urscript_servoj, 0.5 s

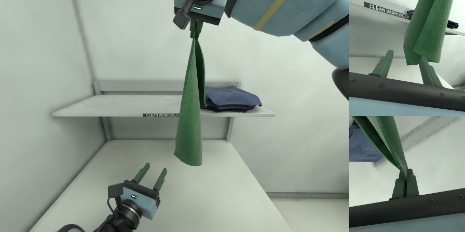R joints 141 8 -71 62 58 -91 -113, 592 -63 1530, 89 -4 -45, 17 95 25, 3. L joints 54 38 -67 136 -34 -62 73, 463 64 1116, 93 -36 10, -36 -93 0, 55. Torso joints 487. Base. Head 0 23. Camera 146 0 1447, 92 0 -39, 0 -100 0
servoj([2.4671, 0.1408, -1.2469, 1.0780, 1.0190, -1.5905, -1.9665]) # right
rq_move(248) # right
servoj([0.9400, 0.6578, -1.1747, 2.3682, -0.5869, -1.0852, 1.2697]) # left
rq_move(127) # left
set_torso([0.487])
set_base([0.000, 0.000, 0.0000])
set_head([-0.0002, 0.3993])

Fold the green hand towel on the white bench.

servoj([2.4674, 0.1406, -1.2472, 1.0780, 1.0188, -1.5906, -1.9680]) # right
rq_move(255) # right
